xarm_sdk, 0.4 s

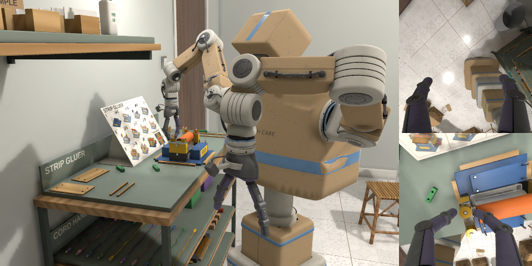R 31 -619 946, 0 1 -100, -94 -34 0, 32, tips 0 -24 146, 0 24 146. L 391 219 995, 0 0 -100, 0 -100 0, 126, tips 0 75 146, 0 -74 147. Base. Camera 876 728 1354, -58 -78 -24, -80 60 -1
right.set_servo_cartesian([31.5, -619.1, 945.6, 180.0, 0.3, -70.2])
right.set_gripper_position(213)
right.move_thumb(0.0, -24.4, 145.8)
right.move_index(0.0, 23.8, 146.3)
left.set_servo_cartesian([391.5, 219.5, 994.6, -180.0, 0.2, 0.0])
left.set_gripper_position(850)
left.move_thumb(0.0, 74.6, 146.0)
left.move_index(0.0, -74.0, 146.6)
base.move(0.0, 0.0, 0.0)

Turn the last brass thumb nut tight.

right.set_servo_cartesian([31.2, -619.4, 945.6, 180.2, 0.2, -23.9])
right.set_gripper_position(160)
right.move_thumb(0.0, -19.4, 145.8)
right.move_index(0.0, 19.8, 146.3)
left.set_servo_cartesian([390.9, 219.3, 995.0, -180.0, 0.1, 0.0])
base.move(0.2, 0.1, 0.0)
